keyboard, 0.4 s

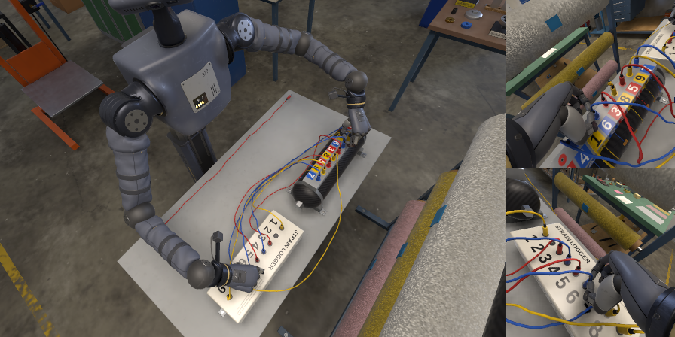R -75 887 154, 6 97 25, 98 -1 -19, 0, tips 18 36 104, 19 54 106, 6 45 64, -10 43 57, -22 42 52. L 291 794 585, -23 97 -12, -39 2 92, 0, tips 18 -37 105, 19 -54 107, 6 -45 62, -11 -43 56, -22 -41 51. Base. Camera 978, -6 85 52, 100 8 0

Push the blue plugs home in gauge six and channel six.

R> r4 thumb 0 -3 2 index 0 3 1 ring 0 1 -1 L> d1 r3 thumb -1 7 4 index -2 -8 5
